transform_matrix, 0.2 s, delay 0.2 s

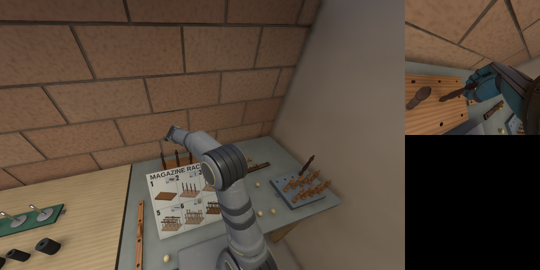R 581 48 191, 4 -4 -100, 71 -70 5, 11, tips 13 27 104, 20 51 105, 5 51 104. Base. Camera 23 135 720, 76 -22 -61, -28 -96 0
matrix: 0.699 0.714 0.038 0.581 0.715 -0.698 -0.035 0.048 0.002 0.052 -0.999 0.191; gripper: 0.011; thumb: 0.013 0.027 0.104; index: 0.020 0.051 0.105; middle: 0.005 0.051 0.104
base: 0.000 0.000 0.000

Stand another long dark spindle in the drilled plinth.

matrix: 0.699 0.714 0.039 0.583 0.715 -0.698 -0.035 0.049 0.002 0.052 -0.999 0.173; gripper: 0.009; thumb: 0.013 0.028 0.104
